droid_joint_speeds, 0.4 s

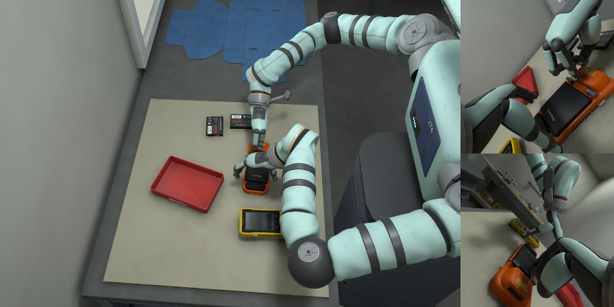R joints 48 54 -47 102 125 -53 -41, 460 -84 60, 4 39 -92, 7 92 39, 0, tips 17 37 68, 15 37 103, 5 36 63. L joints 77 35 -75 113 70 -105 123, 463 5 58, 0 0 -100, -100 9 0, 81, tips 13 10 103, 18 -89 104, 3 -90 105. Torso joints 242. Base. Camera 465 593 981, 7 -58 -81, -100 -7 -3

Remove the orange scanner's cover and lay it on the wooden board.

[0.00, 0.00, 0.00, 0.00, 0.00, 0.00, 0.00, 1.00, 0.000, 0.000, 0.000, 0.000, 0.000, 0.000, 0.000, 0.000, 0.000, 0.00, 0.01, 0.00, 0.02, 0.01, -0.01, 0.01, 0.00, 0.000, 0.000, 0.000, 0.000, 0.000, 0.000, 0.000, 0.000, 0.000, 0.000, 0.000, 0.000, 0.000]
